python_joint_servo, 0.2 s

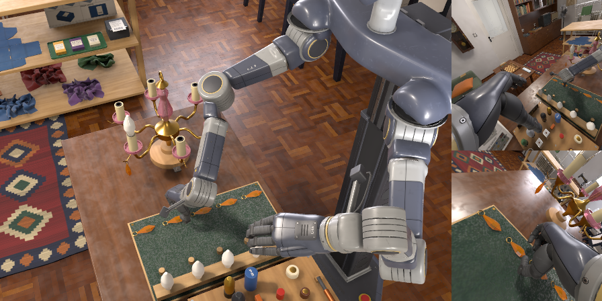R joints 2 68 -101 49 53 -93 136, 554 -116 30, 0 0 -100, 17 -99 0, 19, tips 16 23 106, 17 71 107, 6 44 74, -10 40 66, -21 39 60. L joints 50 71 -19 79 84 -111 -6, 486 310 432, -7 -42 -91, -85 50 -16, 96, tips 15 12 123, 21 -106 124, 4 -106 125, -13 -107 122, -28 -104 102. Torso joints 647. Base. Camera 830 738 1217, -32 -62 -72, -89 45 0
right.servo_j([0.028, 1.181, -1.765, 0.848, 0.919, -1.630, 2.378])
right.gripper.move(0.019)
right.move_thumb(0.016, 0.023, 0.106)
right.move_index(0.017, 0.071, 0.107)
right.move_middle(0.006, 0.044, 0.074)
right.move_ring(-0.010, 0.040, 0.066)
right.move_little(-0.021, 0.039, 0.060)
left.servo_j([0.877, 1.231, -0.331, 1.385, 1.470, -1.941, -0.111])
left.gripper.move(0.096)
left.move_thumb(0.015, 0.012, 0.123)
left.move_index(0.021, -0.106, 0.124)
left.move_middle(0.004, -0.106, 0.125)
left.move_ring(-0.013, -0.107, 0.122)
left.move_little(-0.028, -0.104, 0.102)
torso.move(0.647)
base.move(0.000, 0.000, 0.000)

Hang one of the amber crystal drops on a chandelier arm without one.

right.servo_j([0.019, 1.171, -1.764, 0.827, 0.914, -1.617, 2.374])
right.move_thumb(0.016, 0.023, 0.107)
right.move_little(-0.021, 0.040, 0.060)
